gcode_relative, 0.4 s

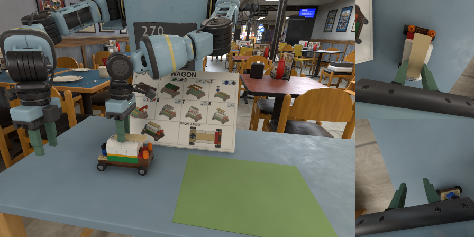R 580 -250 115, 1 -1 -100, -100 5 -1, 40. L 477 -72 108, 1 -1 -100, 100 -5 1, 31. Base. Camera 1044 137 401, -92 -7 -37, -9 100 2

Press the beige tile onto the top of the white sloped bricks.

T1 G91 G1 X-0.8 Y0.1 Z-2.7
T2 G91 G1 X3.3 Y-7.2 Z30.1 A-0.5 B0.2 C-0.1 S12.8
M100 (base) 0.3 0.0 0.0
